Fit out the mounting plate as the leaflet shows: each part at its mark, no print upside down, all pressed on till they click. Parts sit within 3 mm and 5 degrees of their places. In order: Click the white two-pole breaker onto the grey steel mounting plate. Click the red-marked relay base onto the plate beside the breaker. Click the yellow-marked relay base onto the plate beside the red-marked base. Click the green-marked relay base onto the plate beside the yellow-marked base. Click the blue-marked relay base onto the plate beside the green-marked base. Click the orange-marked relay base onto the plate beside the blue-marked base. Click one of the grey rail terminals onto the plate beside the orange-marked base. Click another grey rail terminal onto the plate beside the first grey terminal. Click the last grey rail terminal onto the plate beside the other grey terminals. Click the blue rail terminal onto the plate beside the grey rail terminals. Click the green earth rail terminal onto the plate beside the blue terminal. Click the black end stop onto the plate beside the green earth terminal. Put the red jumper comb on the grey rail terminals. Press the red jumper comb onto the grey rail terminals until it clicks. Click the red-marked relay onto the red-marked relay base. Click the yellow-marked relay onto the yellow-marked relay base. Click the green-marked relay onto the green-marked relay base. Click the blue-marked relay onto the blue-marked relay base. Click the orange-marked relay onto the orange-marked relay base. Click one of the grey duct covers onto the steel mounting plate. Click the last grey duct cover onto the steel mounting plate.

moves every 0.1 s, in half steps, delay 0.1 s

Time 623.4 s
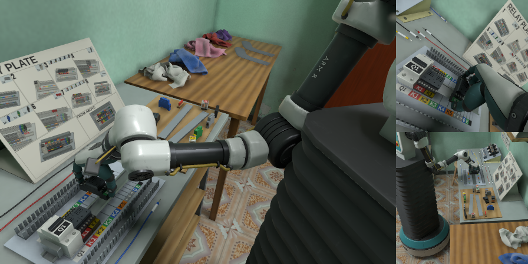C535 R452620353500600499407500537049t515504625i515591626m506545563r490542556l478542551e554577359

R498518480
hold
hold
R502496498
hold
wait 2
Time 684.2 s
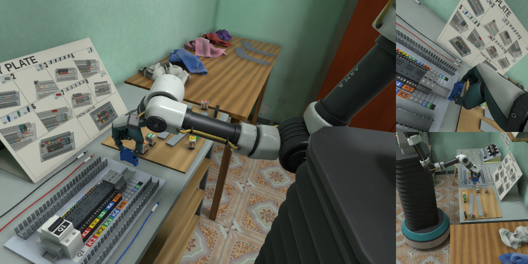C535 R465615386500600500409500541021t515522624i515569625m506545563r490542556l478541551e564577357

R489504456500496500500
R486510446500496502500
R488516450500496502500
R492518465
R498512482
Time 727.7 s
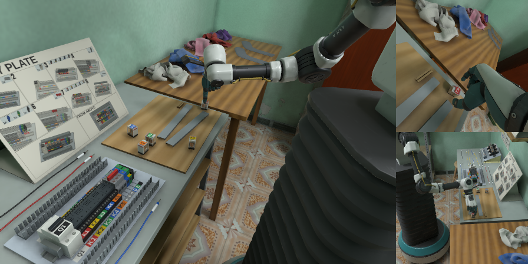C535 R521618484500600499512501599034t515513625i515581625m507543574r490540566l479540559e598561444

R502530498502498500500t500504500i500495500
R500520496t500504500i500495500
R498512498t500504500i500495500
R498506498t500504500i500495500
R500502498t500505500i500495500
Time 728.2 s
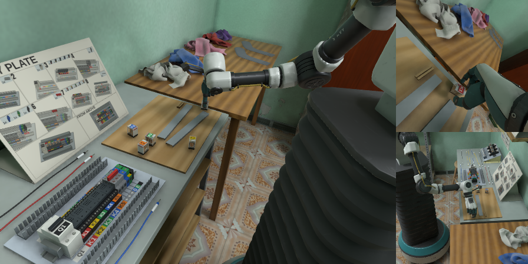C535 R522624484500600500511500599024t515519625i515573625m507543574r490540566l479540559e597564440

Rt500505500i500495500
Rt500505500i500495500
Rt500505500i500495500
Rt499505500i500495500
Rt499506500i500495500
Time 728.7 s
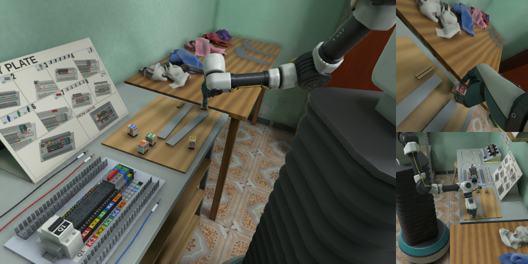C535 R522625484500600500511500599013t516526625i515565625m507543574r490540566l479540559e597564440

Rt499505500i500495500
Rt500504499i500496499
Rt501509497i501491497m500500498r500500498l500500499
Rt502515495i503485495m500500497r500500497l500500497
Rt502516495i503485495m500500497
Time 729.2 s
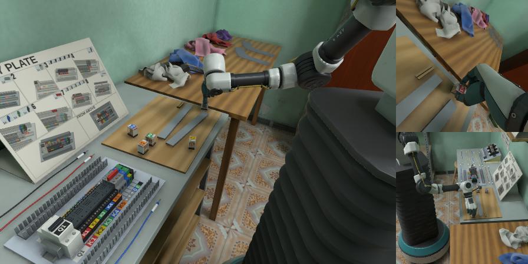C535 R522625484500600500511500599008t515529625i515562626m507543574r490540565l479540559e597564440

Rt502517495i503484494m500500497r500500497l501500498
Rm500500497r500500497l501501498
Rm500500497l501501498
R498494498m500500497r500500497l500500498
R493486493500494500500m500500497l500500498
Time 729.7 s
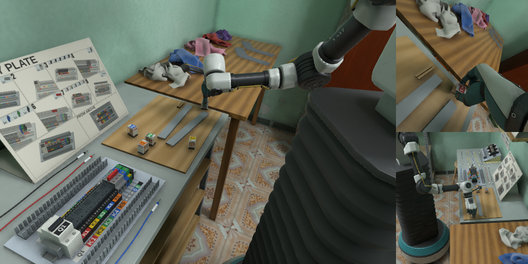C535 R522625484500600500511500599007t515530624i516561625m507544569r491540561l479540555e597564440

R483474488500486500500m500500497r499501497l500500498
R471464476500472500500
R456460465500458502500m500500497l500501498
R439470453500444502500
R428484445500432500500m500501498r500501499l500501499
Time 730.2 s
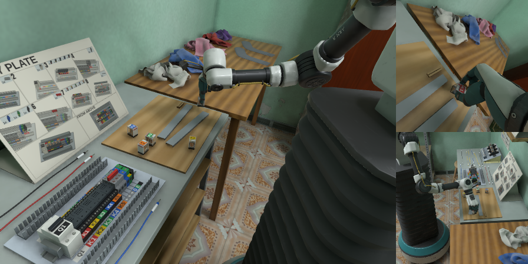C535 R516619480500600500493500600007t515530624i516561625m507544565r490541557l479541552e598563441

R420494440500426500500
R418496440500426502500
R421498438500426502500t503517495r500502499
R420498440500426502500
R420498440500424502500
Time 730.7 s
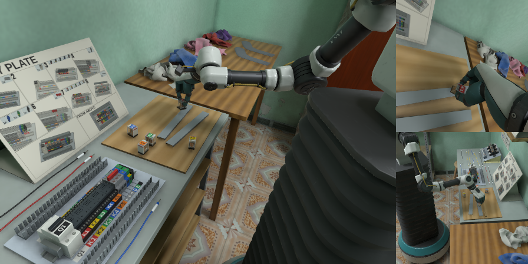C535 R496617466500600500435500576008t515530624i516561625m507545563r490542556l478542551e593567435

R420498440500424502500
R420498440500426504500
R422500440500428504500
R432514448500436502500
R445530457500448502500
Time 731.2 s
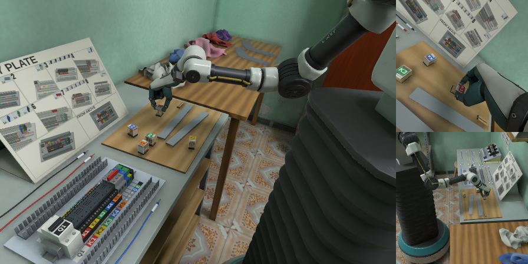C535 R476618451499600500402499521008t516530624i516561625m507545563r490543556l478542551e579568429

R463534469500462502500
R478526481500478502500
R491512491500490500500
hold
hold
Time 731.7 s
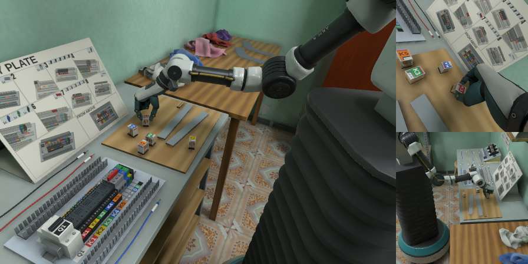C535 R467625444498600499400498491008t516530624i516561625m507545563r490543556l478542551e567567424

R502498496500500502500
hold
Rt501509498i501492498
Rt501500500i500499500
Rt500498500i500502500
Rt500496500i500504500
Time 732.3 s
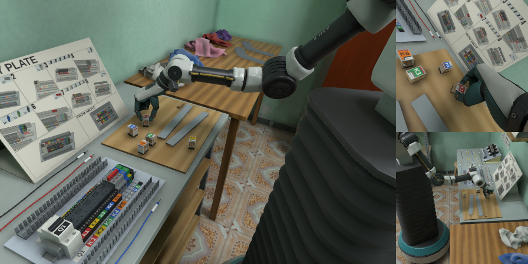C535 R467625444497600499400497491009t516529625i516562626m507545563r490543556l478542551e567567424

Rt500490500i500511500m500500502r500499502l500499501
R502496500t500481500i500521500m500499506r500496503l500500503
Rt499485500i499517500r500499505l500499503
Rm499500506r500499503l501498505
Rm499500506r500501505l501498504
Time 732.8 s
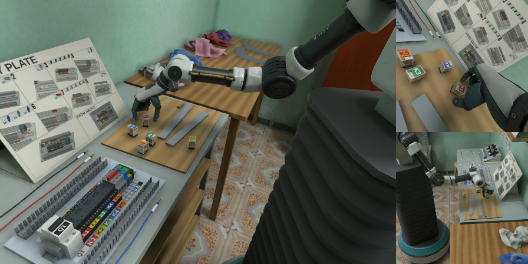C535 R467625444498600499400498491036t515512625i516582626m507544568r490540559l478541554e567567424

Rl500500503
Rr500501503l500500502
Rr500500502l500500502
hold
Rr500499501
Rm500500501
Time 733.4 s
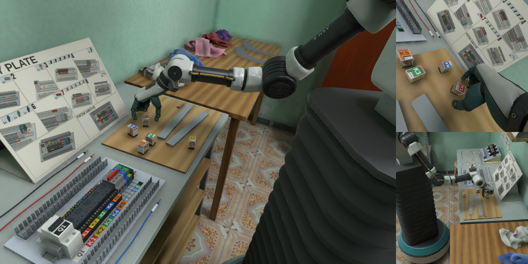C535 R467625444498600499400497491039t515510625i515584626m506544574r490541566l478539559e567567424

Rr500499501
R502488498500504500500
R502478498500510500500
R502468496500520500500
R500464496500534498500
R500468496500550498500
R500480496500564498500
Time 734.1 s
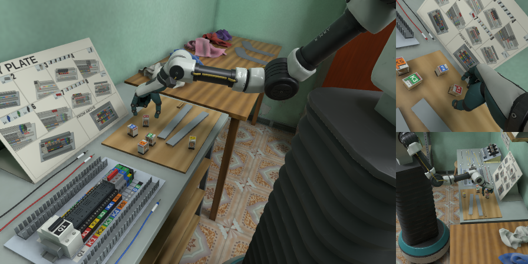C535 R467620444498600499400498505039t515510625i515584626m506544575r490540566l478539559e569568423

R502492498500572500500
R500496498500574500500
R500498498500576498500
R500498498500576498500
R500498498502576498500
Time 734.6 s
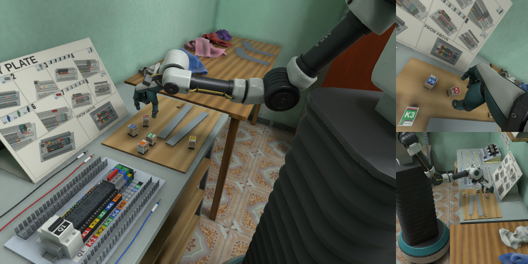C535 R467618444498600499421499562039t515510625i515584626m506544575r490540566l478539559e566571412

R500498498502576498500
R500496496500570498500
R502496496500558498500
R502496498500544498500
R502496498502530498500
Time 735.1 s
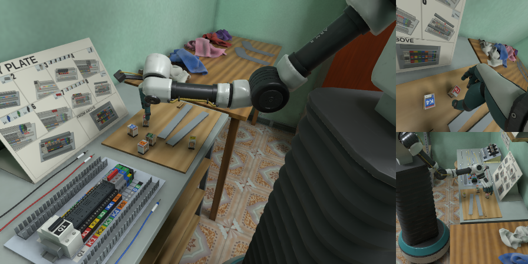C535 R467618444499600500472500596039t515510625i515584626m506544575r490540566l478539559e553567402

R502496498502516500500
R502498496500506500500
R502496498
hold
hold
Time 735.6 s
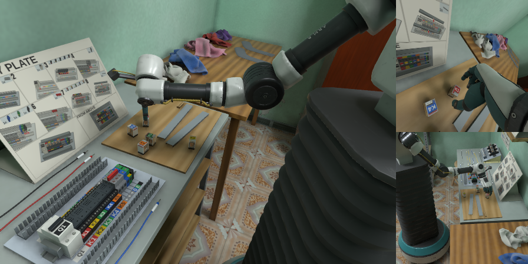C535 R467618444500600500486500599039t515510625i515584626m506544575r490540566l478539559e550565401

hold
hold
hold
R504496498
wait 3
R500502498500506500500t500505500i499495500
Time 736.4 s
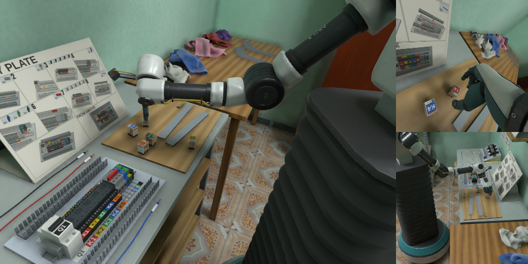C535 R467618444500600500486500599039t515510625i515584626m506544575r490540566l478539559e550565401

R500508498500510500500t500511500i499489500
R500520498500508500500i500489500
R502526498t500510500i500487500
R502524498t500510500i501486500
R502514498t500510500i501487500
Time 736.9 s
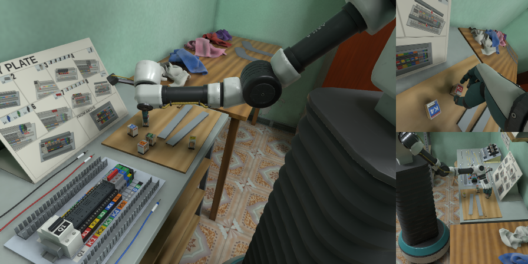C535 R467623444500600500491500600020t515522625i515569626m506543574r490540566l478539559e548563400

R502506498t500512499
Rt501505498i501492497m500500499r500500499
Rt502511496i502487495m500500497r500500497l501500498
Rt502516495i503481493
Ri503483495m500500497r500500497l501500497
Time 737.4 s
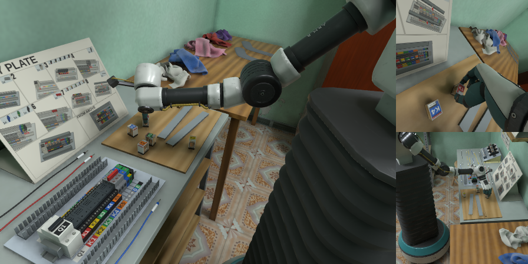C535 R467624444500600500491500600014t515525624i515564626m506544573r490540564l479539558e547563400

Rm500500497r500500497
Ri502484495m500500497r500500497l500500498
R502494496m500500497r500500497l500500498
R502480496
R502460498m500500497r500501497l500501498
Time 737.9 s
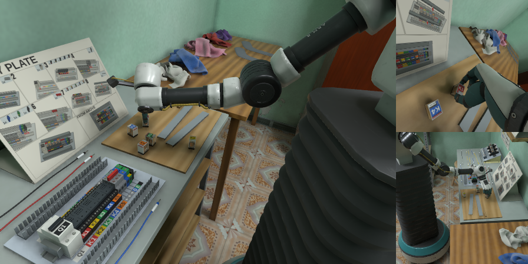C535 R467624444500600500491500600014t515525624i516564626m506544568r491540560l479540555e547563400

R502436500
R502432498t502516496m500500497l500501498
R502444498m500500497r499501498l500501498
R502468498
R502484498
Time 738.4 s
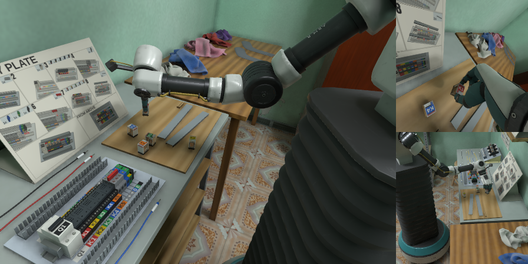C535 R467611444500600500491500600014t515525624i515563626m506544564r490541557l478541552e548564401

Rm500501499r500502499
hold
hold
B501503500
B505510500
B510521499
